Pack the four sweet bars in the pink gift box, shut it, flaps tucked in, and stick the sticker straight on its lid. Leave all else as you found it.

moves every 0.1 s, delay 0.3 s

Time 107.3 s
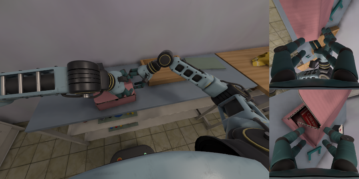C552 R495599338430572500431432525044t519470631i519530631m481530631r481470631e595578297 L490581317534575556475450583043t519530631i519470631m481470631r481530631e396548274

R506496513495503502500i500496499 L498507503
R508497524492503500500 Li500500501
R506501533488503497500i500501500
R500507537485501491500i500503501
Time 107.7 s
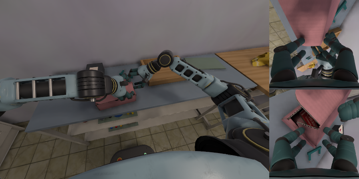C552 R495599338430572500431432525044t519470631i519530631m481530631r481470631e596578297 L490588319535575556474450583043t519530631i519470631m481470631r481530631e396552274

R492513539483499486500 L500500499500500500500
R487517538484498483500 Li500499500
R485519536484498481500i500502500
R488520526488498483500
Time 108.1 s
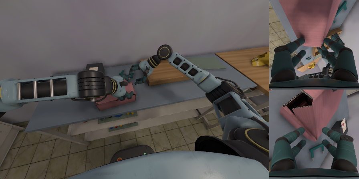C552 R498599349432573493430438536041t519470631i519527630m481530631r481470631e589577302 L490589320535575556474450583043t519530631i519470631m481470631r481530631e396552274

R491520514492499487500i500501500
R494521503497500492500 L500500499
R497520497
R498519495 L500502501501500500500
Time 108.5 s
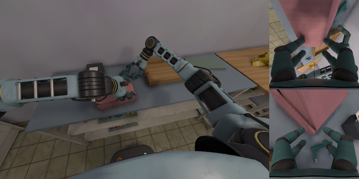C552 R494605360446581477420459543043t519470631i519529631m481530631r481470631e566571312 L490589319534575556474450583044t519530631i519470631m481470631r481530631e396552274

R498517493 L498505505502500501500
R499514493 L497508509e498501499
R500508495 L496509512501500500500
R501503495 L496509513497500499500
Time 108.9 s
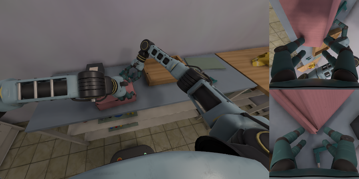C552 R492613361453584472416468544044t519470631i519530631m481530631r481470631e560571313 L490589319534575556474450583044t519530631i519470631m481470631r481530631e396552274

R501501495 L496507514494500497500i500502500
R501500495 L495506514490500497500i500503500
R501500494i500497500 L495506515487500496500i500504500
Ri500496500 L495505515486500495500i500505500
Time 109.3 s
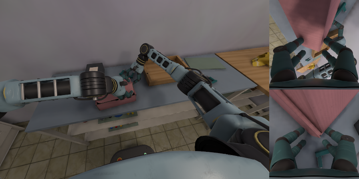C552 R492617360454584473416468545045t519470631i519531631m481530631r481470631e561573312 L489591323534575557475449582046t519530631i519468631m481470631r481530631e396553274

Ri500494499 L496504514486500495500i500506500
L497502511489500496500i500507500
Ri500492499 Li500508499
L500500502497500499500i500509499
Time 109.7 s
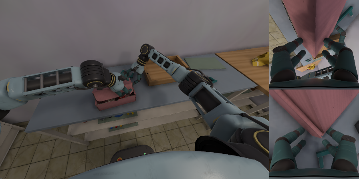C552 R492617359453584473417468545048t519470631i519534631m481530631r481470631e563574311 L487594328538581545473463589048t519530631i519466631m481470631r481530631e396554274

Ri500492499 Li500510499
Ri500491499 L500500500i500510499
Lt500499499i500511498
Ri500490499
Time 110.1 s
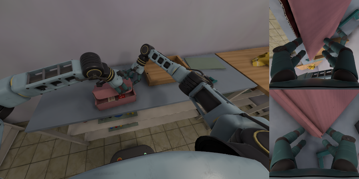C552 R493617359453584473417468545047t519470631i519533631m481530631r481470631e563574311 L486595330541584536471474592048t519530631i519466631m481470631r481530631e397554274

Li500510498
Ri500490499 L501500500501500500500i500510499
Ri500490499
Ri500490499
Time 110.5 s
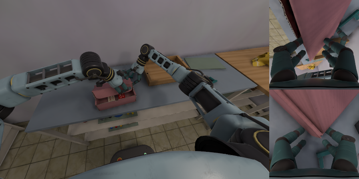C552 R492617359453584473417468545047t519470631i519533631m481530631r481470631e563574311 L486595330541584536471475592046t518530631i519468631m481470631r481530631e397554274

Ri500490499
R501500497i500490499
Ri500490499 L500501499t500499501
Ri500490499 Li500507500
